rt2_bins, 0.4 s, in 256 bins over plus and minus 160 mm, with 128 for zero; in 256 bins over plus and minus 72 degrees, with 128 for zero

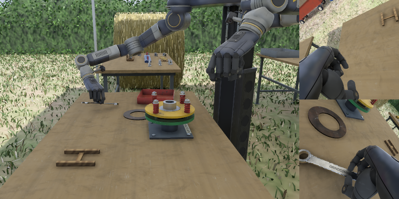R 440 -396 37, 0 8 -100, -3 100 8, 5, tips 17 33 106, 18 61 109, 6 45 63, -10 43 56, -22 42 51. L 428 339 273, 0 0 -100, -99 17 0, 17, tips 17 -24 106, 17 -69 108, 7 -44 74, -10 -40 66, -21 -39 59. Base. Camera 994 749 424, -58 -76 -28, -79 61 -1

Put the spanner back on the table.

0 127 128 122 128 128 127 255 128 127 129 128 128 128 128 128 128 128 128 128 128 128 128 128 128 128 128 128 128 209 128 128 128 128 128 128 128 128 128 128 128 128 128 128 128 128 128 128
